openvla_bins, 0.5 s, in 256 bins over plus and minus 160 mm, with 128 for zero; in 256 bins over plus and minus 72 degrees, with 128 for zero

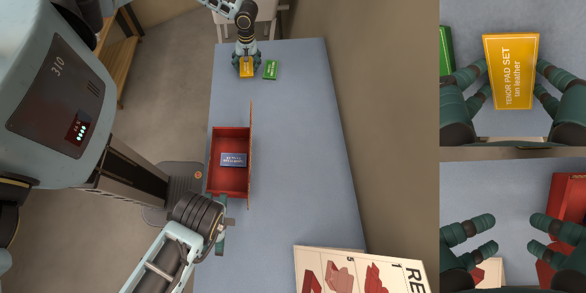R -8 198 521, 12 39 91, 8 -92 38, 34, tips 19 -25 109, 19 25 110, -19 25 110, -19 -25 109. L 114 -345 861, 12 39 91, -99 -1 13, 52, tips 19 33 131, 19 -36 131, -19 -34 131, -19 34 131. Base. Camera 682, -12 -39 -91

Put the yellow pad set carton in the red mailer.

128 128 128 128 128 128 78 128 128 128 128 128 128 128 128 128 128 128 128 103 134 66 130 134 141 86 128 128 128 128 128 128 128 128 128 128 128 128 128 128 128
